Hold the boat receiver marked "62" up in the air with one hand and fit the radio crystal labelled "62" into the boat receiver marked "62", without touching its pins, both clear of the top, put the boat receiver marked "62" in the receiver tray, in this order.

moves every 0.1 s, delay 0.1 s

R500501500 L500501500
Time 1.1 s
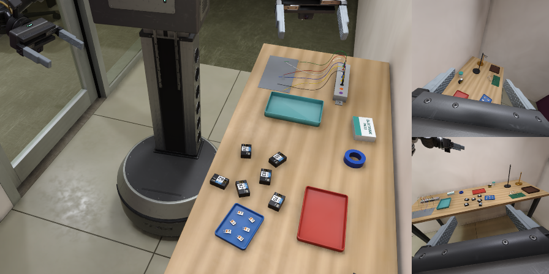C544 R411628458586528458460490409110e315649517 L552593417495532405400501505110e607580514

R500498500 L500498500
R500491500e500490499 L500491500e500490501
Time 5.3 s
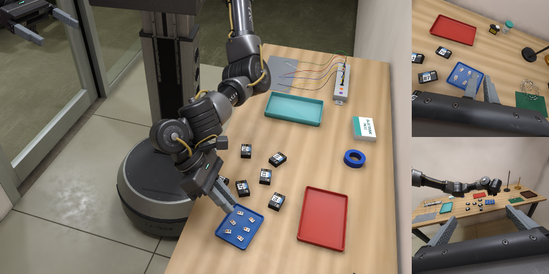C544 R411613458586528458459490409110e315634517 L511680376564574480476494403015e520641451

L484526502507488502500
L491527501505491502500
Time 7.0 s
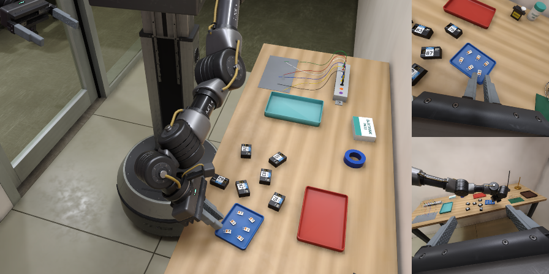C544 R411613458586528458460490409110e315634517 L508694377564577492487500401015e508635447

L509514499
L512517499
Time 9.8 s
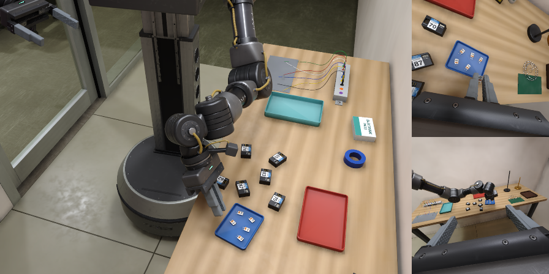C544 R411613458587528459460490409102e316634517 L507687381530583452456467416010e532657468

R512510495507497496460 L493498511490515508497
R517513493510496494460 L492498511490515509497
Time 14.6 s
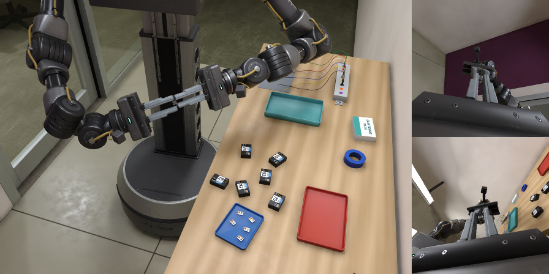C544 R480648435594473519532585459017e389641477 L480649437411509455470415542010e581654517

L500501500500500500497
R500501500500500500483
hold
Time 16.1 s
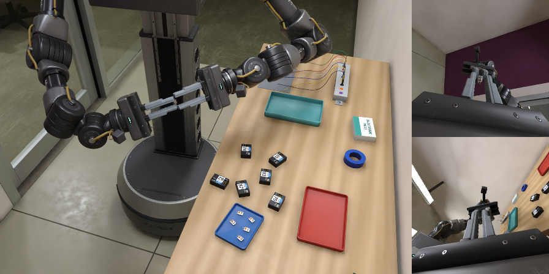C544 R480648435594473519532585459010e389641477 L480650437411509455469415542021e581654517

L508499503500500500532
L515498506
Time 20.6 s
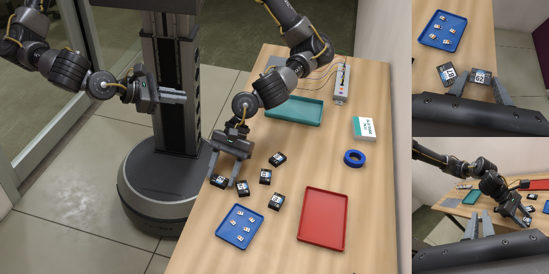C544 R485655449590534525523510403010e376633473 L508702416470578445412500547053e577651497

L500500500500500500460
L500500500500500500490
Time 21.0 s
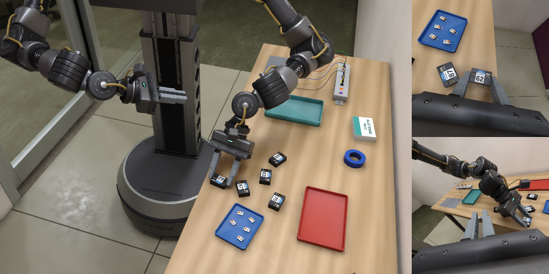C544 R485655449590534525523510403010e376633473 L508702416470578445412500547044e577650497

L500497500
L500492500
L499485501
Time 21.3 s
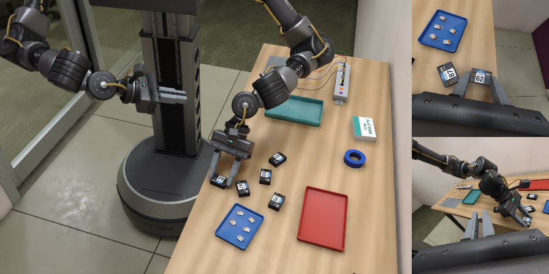C544 R485655449590534525523510403010e376633473 L508700416470578445412500547044e578650496

L499479502500502500500
L497475506500505500500
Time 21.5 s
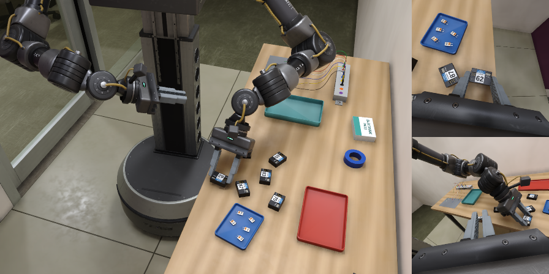C544 R485655449590534525523510403010e376633473 L508696416470578445412500548044e579648495

L495476511501508500500e507486489
L492480517502512500500e508487491
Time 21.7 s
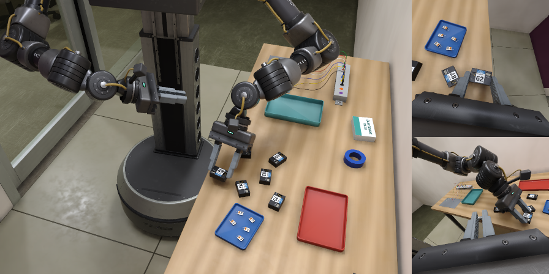C544 R485655449590534525523510403010e376633473 L507692417468578446414500551044e580645493

L490484521502516501500
L489486524502518501500
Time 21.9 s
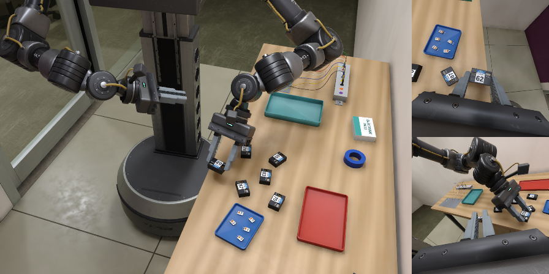C544 R485655449590534525523510403010e376633473 L506688421463579450419499558044e582642491

L489487525503519502500
L489487526503519501500
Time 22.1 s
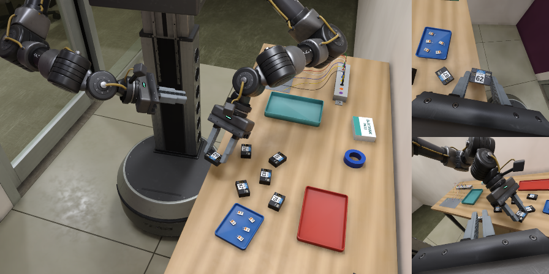C544 R485655449590534525523510403010e376633473 L503684427455579458429497570044e584639491

L488487526503519501500
L488487526502519501500
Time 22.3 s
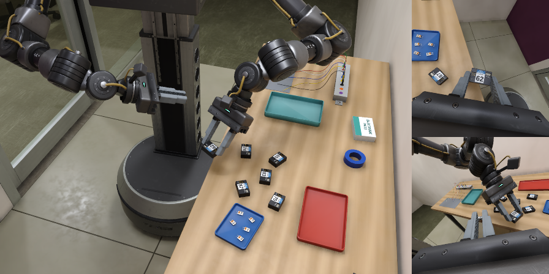C544 R485655449590534525523510403010e376633473 L501681432450579466439495579044e585637489

L489486526502519502500
R503502501 L490487526503518502500
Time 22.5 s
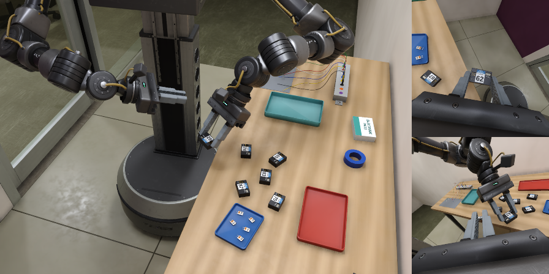C544 R485655449590534525523510403010e376633473 L499679436446579472447494585044e586635488

R506504503 L490487526503518502500e503486490
R511507504 L491488523502517501500e503484489
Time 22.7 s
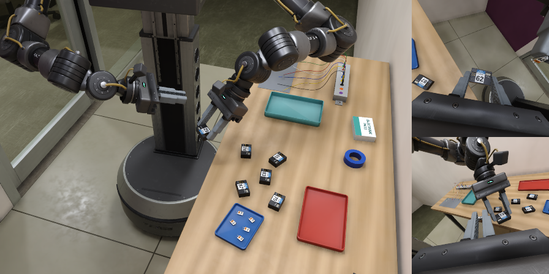C544 R486655449590534525523510403010e376634473 L497676441442579480458492590044e587632487

R514509505 L493490520502515501500e502487490
R514511505 L495493515502511501500
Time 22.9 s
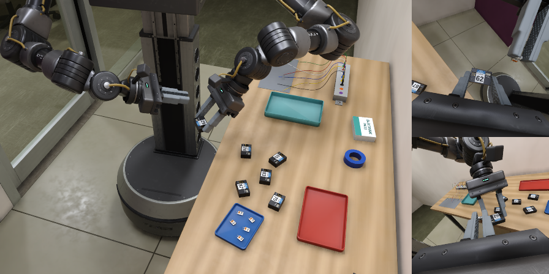C544 R489657450590534525523510403010e379634474 L495673447439579490471490595044e587629485

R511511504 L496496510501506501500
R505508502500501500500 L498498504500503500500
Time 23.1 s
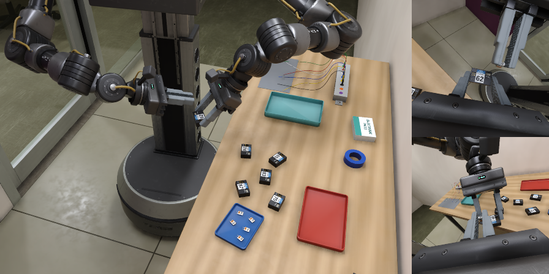C544 R491659451590534525523510403010e381635474 L494672449438578493476489596044e587629484

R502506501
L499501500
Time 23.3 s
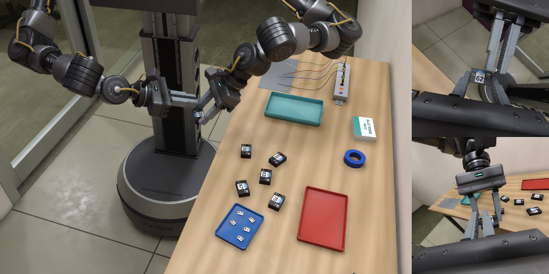C544 R492660452591534525523510403010e381636475 L494671449438579494477489597044e587629483

hold
hold
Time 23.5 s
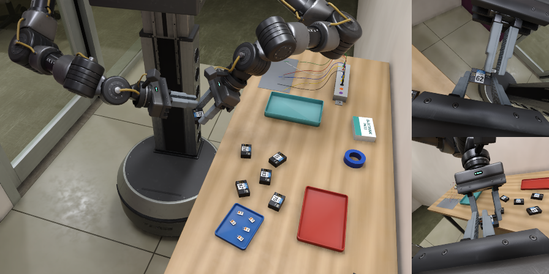C544 R492661452591534525523510403010e381636475 L494672449439579494477489597044e587629483

hold
R499501500500500497500
R499502500501500494500
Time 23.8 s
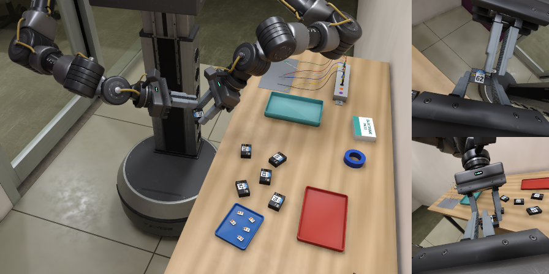C544 R492661452591534525523510403010e381637475 L494672449438579494477489597044e587629483

R499505500502501489500
R499505500503502486500
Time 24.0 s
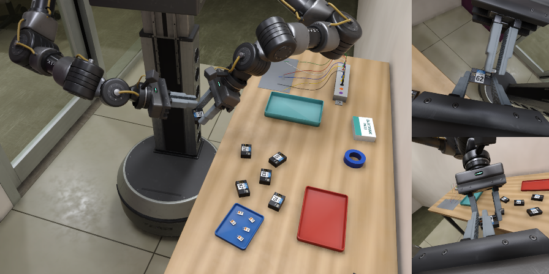C544 R492661452592529525523510403010e380639477 L494672449439579494477489597044e587629483

R499507501503502488500
R499506501502501491500
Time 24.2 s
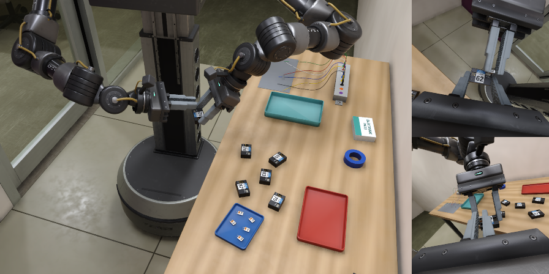C544 R491662452595517524523510403010e380643480 L494672449439579494477489597044e587629483

R500505500
hold
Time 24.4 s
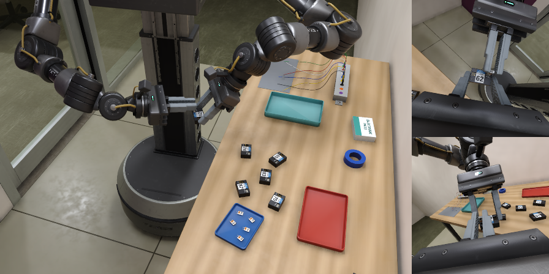C544 R491663452596513524523510403010e380645481 L494672449439579494477489597044e587629483

hold
R500501501
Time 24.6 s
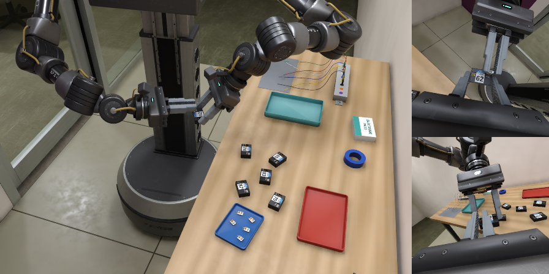C544 R492663452596514524523510403010e381645480 L494672449439579494477489597044e587629483

hold
hold
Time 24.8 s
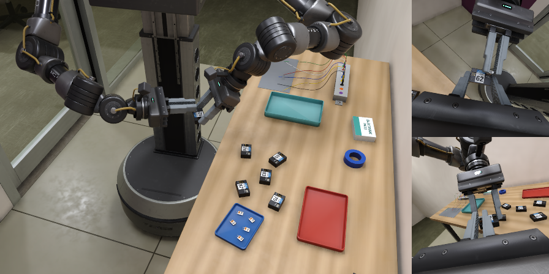C544 R492663452596514524523509403010e381645481 L494672449439579494477489597044e587629483

hold
R500502500
R500503500
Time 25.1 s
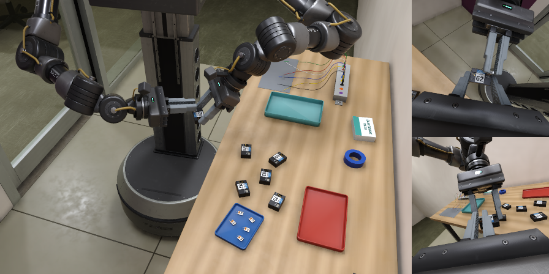C544 R492663452596514524523510403010e381645481 L494672449439579494477489597044e587629483

R500504501
R500504501
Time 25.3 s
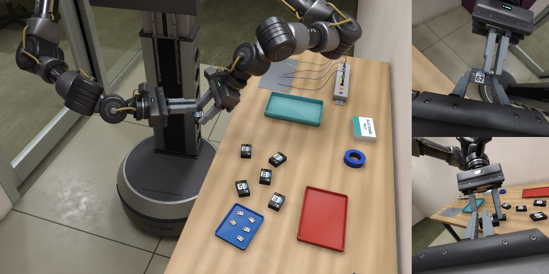C544 R492664452596514524523509403010e381645481 L494672449439579494477489597044e587629483

R500505501
R500505501
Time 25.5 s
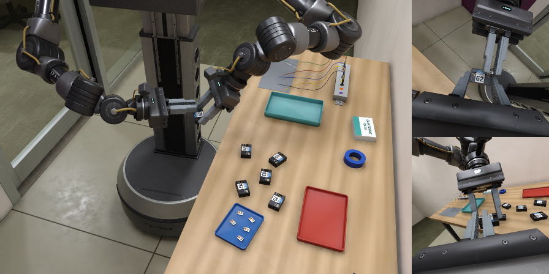C544 R492665452596513524523509403010e381645481 L494672449439579494477489597044e587629483

R500505501500500500500
R500505501
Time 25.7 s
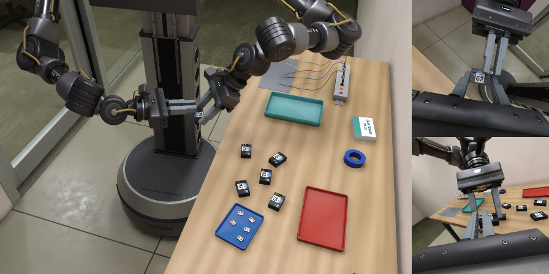C544 R492665452596513524523509403010e381645481 L494672449439579494477489597044e587629483

hold
hold
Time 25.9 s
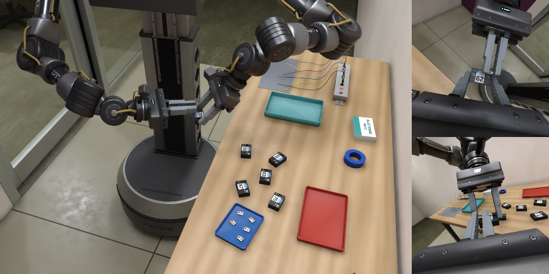C544 R492665452596513524523509403010e381645481 L494672449439579494477490597044e587629483

hold
R500504501
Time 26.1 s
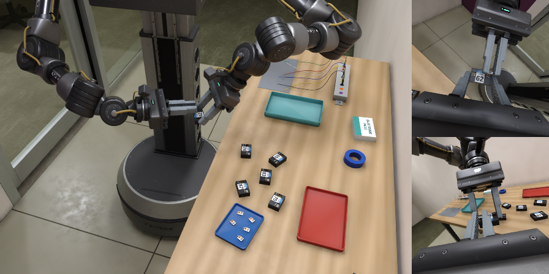C544 R492665452596513524523509403010e381645481 L494672449439579494477490597044e587629483

R500505501
R500506501
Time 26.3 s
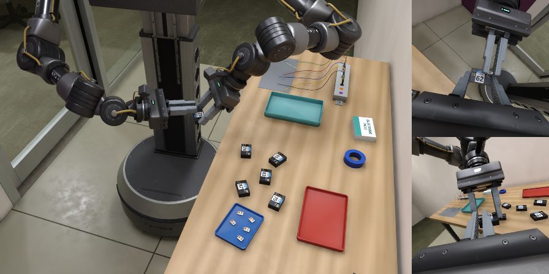C544 R492665452596513524523509403010e381645481 L494672449439579494477490597044e587629483

R500507501
R500507501
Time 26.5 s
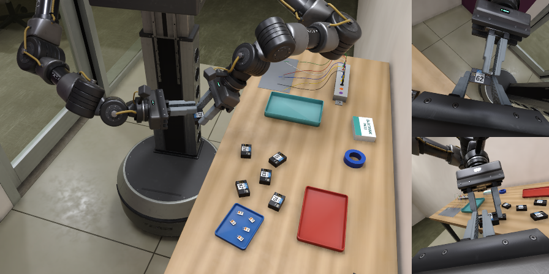C544 R492666452596513524523509403010e381645481 L494672449439579494477490597044e587629483

R501506501
hold
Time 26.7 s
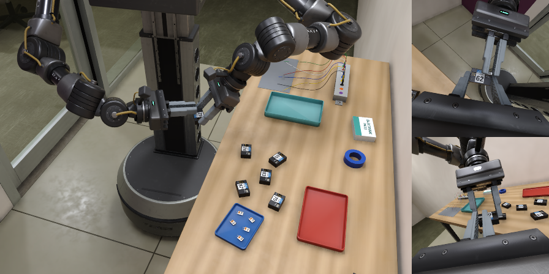C544 R492666452596512524523509403010e381645481 L494672449439579494477490597044e587629483

hold
R500503501
hold
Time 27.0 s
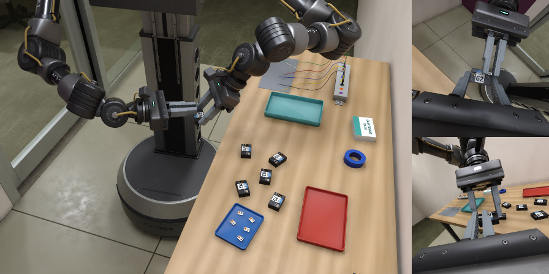C544 R492666452596512524523509403010e381645481 L494672449439579494477490597044e587629483

R500501501
R500500500
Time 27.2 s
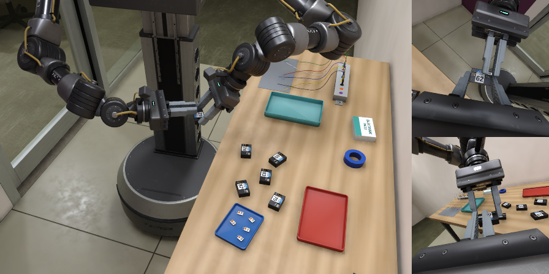C544 R492666452596513524523509403010e381645481 L494672449439579494477490597044e587629483

R500499500
hold
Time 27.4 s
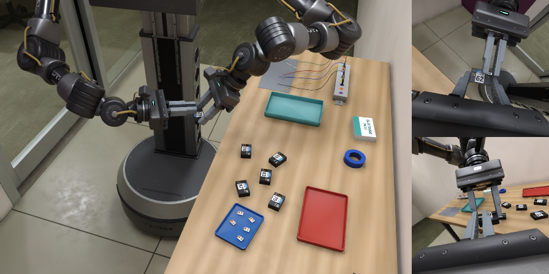C544 R492666452596513524523509403010e381645481 L494672449439579494477490597044e587629483

R500500501
hold
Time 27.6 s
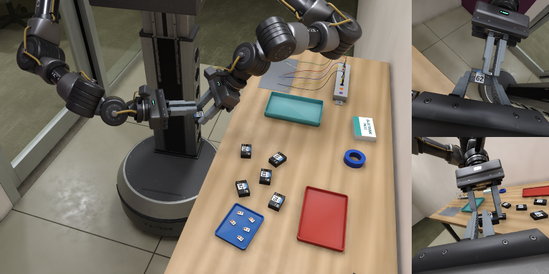C544 R492666452596513524523509403010e381645481 L494671449438579494477489597044e587629483

R500500500
hold
R500500500500500500510
R500500500500500500507
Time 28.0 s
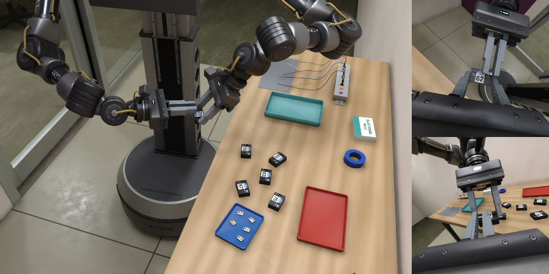C544 R492666452596514524523509403010e381645481 L494671449438578494477489597044e587629483

hold
hold
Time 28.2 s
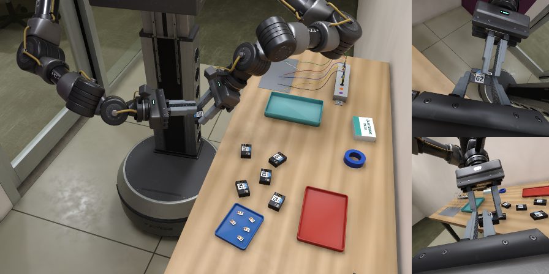C544 R492665452596514524523509403017e381645481 L494672449439579494477489597044e587629483

hold
R499500500
R497499500 L500501500
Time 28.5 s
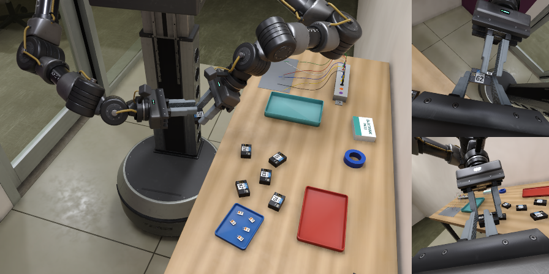C544 R492665452596513524523509403017e381645481 L494672449439579494477489597044e587629483

R493496498 L503501497500498500500
R488493497 L508501493500496500500
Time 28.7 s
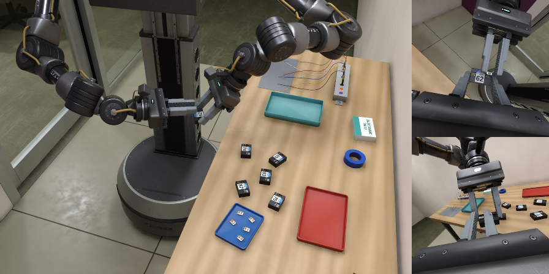C544 R491664452596514524523509403017e380645481 L494672449439579494476489597044e587629484

R479490494 L516502486500491500500
R470490492 L523503480499488500500
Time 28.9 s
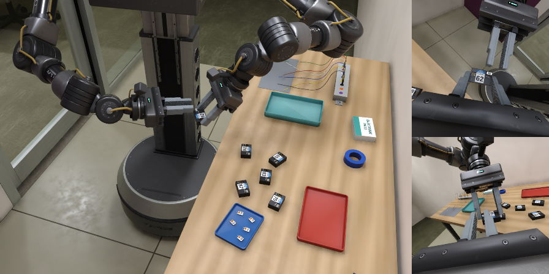C544 R487662451596514524523509403017e377644480 L497672446439579491471489595044e589627485

R461489490 L530503474499484499500
R456489490 L534503470498482499500
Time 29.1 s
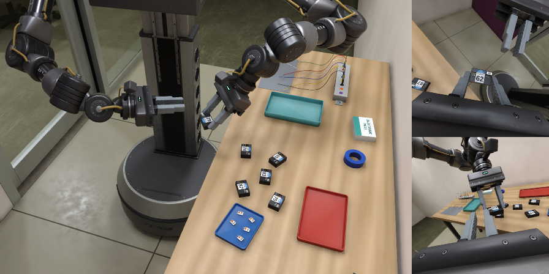C544 R477659448596514524522509403017e371642480 L505672440441579482458490590044e592625489

R458490490 L536504469498481499500
R463492491 L536504469499481499500
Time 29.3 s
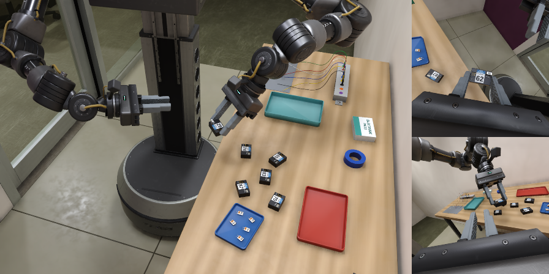C544 R469657446596514524522509403017e364640480 L512673433445579473447491584044e595622492

R474494494 L537504469499481498500
R483497496 L537504468499481498500
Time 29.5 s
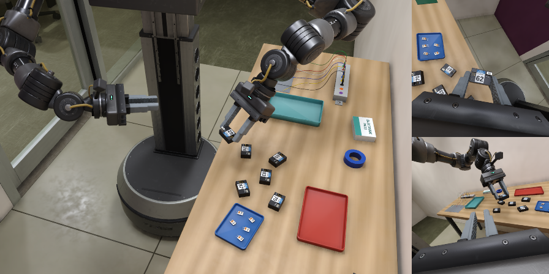C544 R464656445596514524523509403017e360638480 L520674427450580466436492576044e597619494

R493499498 L537504469498481498500
L538503469498481499500
